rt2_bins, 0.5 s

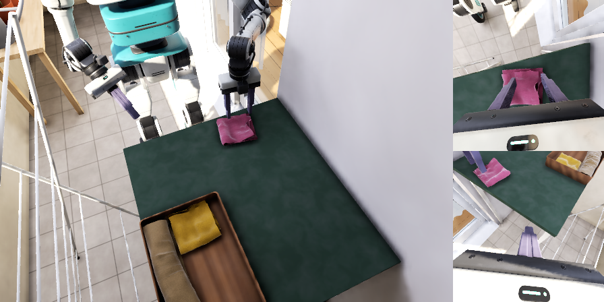R 413 -142 71, 54 35 -77, 49 -87 -5, 0. L 528 207 49, 2 -1 -100, 10 99 -1, 68. Base. Camera 1157 -74 784, -54 19 -82, 38 92 -3

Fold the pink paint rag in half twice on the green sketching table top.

0 128 128 128 128 128 128 255 129 137 128 126 128 128 184 128 128 128
